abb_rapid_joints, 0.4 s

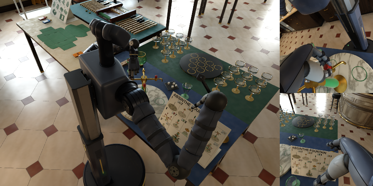R joints 1 68 58 119 107 -105 38, 329 -391 521, -1 50 -87, 100 0 0, 96, tips 15 -12 123, 21 106 124, 4 106 125, -13 107 122, -28 104 102. L joints 30 55 -28 130 106 -97 -61, 299 190 279, 0 -2 -100, 56 82 -2, 7, tips 15 -35 124, 23 -55 124, 5 -61 125, -10 -43 56, -22 -42 51. Torso joints 777. Base. Camera -269 -760 1193, 40 59 -70, 84 -55 2
T_ROB_R: MoveAbsJ [0.5,68.3,58.3,119.2,106.9,-105.5,37.7], vmax, fine, tool0;
T_ROB_R: g_MoveTo 96.0;
T_ROB_R: Set_thumb [15.0,-12.1,123.0];
T_ROB_R: Set_index [21.1,105.7,124.2];
T_ROB_R: Set_middle [4.0,106.4,125.3];
T_ROB_R: Set_ring [-12.5,106.7,121.6];
T_ROB_R: Set_little [-28.1,104.4,102.2];
T_ROB_L: MoveAbsJ [30.1,55.1,-28.5,130.0,105.8,-97.1,-61.5], vmax, fine, tool0;
T_ROB_L: g_MoveTo 7.2;
T_ROB_L: Set_thumb [14.8,-35.5,123.7];
T_ROB_L: Set_index [23.2,-54.6,124.4];
T_ROB_L: Set_middle [5.3,-60.7,124.6];
T_ROB_L: Set_ring [-9.8,-42.9,56.1];
T_ROB_L: Set_little [-21.9,-42.2,50.9];
Set_torso [776.6];
Set_base [0.0,0.0,0.0];

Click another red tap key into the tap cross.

T_ROB_R: MoveAbsJ [0.4,68.5,57.9,118.9,106.7,-105.2,37.5], vmax, fine, tool0;
T_ROB_R: Set_thumb [14.9,-12.0,123.1];
T_ROB_R: Set_index [21.1,105.6,124.3];
T_ROB_R: Set_middle [3.9,106.3,125.3];
T_ROB_R: Set_ring [-12.6,106.7,121.6];
T_ROB_R: Set_little [-28.2,104.3,102.2];
T_ROB_L: MoveAbsJ [28.3,54.9,-29.4,129.2,103.5,-96.1,-63.4], vmax, fine, tool0;
T_ROB_L: g_MoveTo 0.0;
T_ROB_L: Set_thumb [15.1,-52.9,117.6];
T_ROB_L: Set_index [21.7,-48.0,121.7];
T_ROB_L: Set_middle [5.3,-49.7,119.6];
T_ROB_L: Set_ring [-9.9,-43.2,56.1];
T_ROB_L: Set_little [-21.2,-41.3,51.6];
